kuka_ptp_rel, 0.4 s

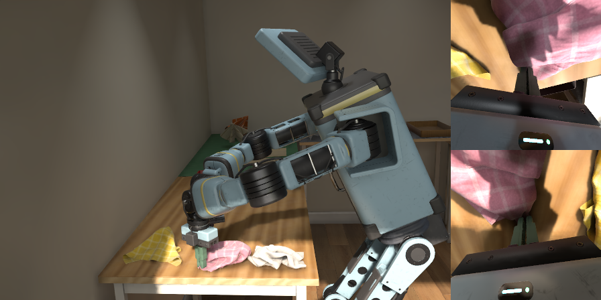R joints 98 -12 -97 47 82 -77 -49, 526 97 793, -2 0 -100, 94 34 -2, 5. L joints 103 41 -102 89 82 -71 -72, 527 248 793, 0 1 -100, -84 54 0, 2. Torso joints 432. Base. Camera 278 1466 1430, 12 -97 -22, -99 -11 -6

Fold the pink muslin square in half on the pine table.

R: PTP_REL {A1 0.01, A2 0.41, A3 -0.02, A4 0.95, A5 -0.11, A6 -0.03, A7 0.46}
R: GRIP(0.7)
L: GRIP(0.2)
